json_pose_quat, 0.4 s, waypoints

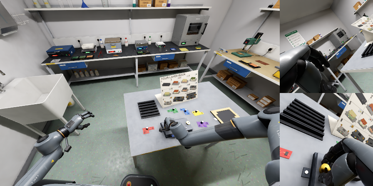R 469 -185 53, 0 2 -100, 100 -10 0, 18, tips 16 28 123, 25 63 124, 6 61 123, -14 43 56. L 437 361 172, 59 -27 -77, -69 32 -64, 46, tips 17 -15 123, 26 -78 125, 6 -78 125, -13 -40 67. Base. Head 3 45. Camera 130 4 751, 71 3 -70, 5 -100 0
{"right": {"position": [0.469, -0.185, 0.053], "rotation": [0.006, -0.740, -0.672, -0.006], "gripper": 0.018, "thumb": [0.016, 0.028, 0.123], "index": [0.025, 0.063, 0.124], "middle": [0.006, 0.061, 0.123], "ring": [-0.014, 0.043, 0.056]}, "left": {"position": [0.437, 0.361, 0.172], "rotation": [0.186, -0.506, 0.792, -0.288], "gripper": 0.046, "thumb": [0.017, -0.015, 0.123], "index": [0.026, -0.078, 0.125], "middle": [0.006, -0.078, 0.125], "ring": [-0.013, -0.040, 0.067]}, "base": [0.000, 0.000, 0.000], "head": [0.047, 0.779]}

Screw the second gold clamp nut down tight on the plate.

{"right": {"position": [0.470, -0.184, 0.053], "rotation": [0.001, -0.954, -0.300, -0.005], "gripper": 0.002, "thumb": [0.022, 0.060, 0.111], "index": [0.024, 0.048, 0.119], "middle": [0.006, 0.051, 0.119], "ring": [-0.013, 0.043, 0.056]}, "left": {"position": [0.438, 0.361, 0.171], "rotation": [0.185, -0.506, 0.792, -0.288], "ring": [-0.013, -0.041, 0.066]}, "base": [0.000, 0.000, 0.001], "head": [0.045, 0.779]}
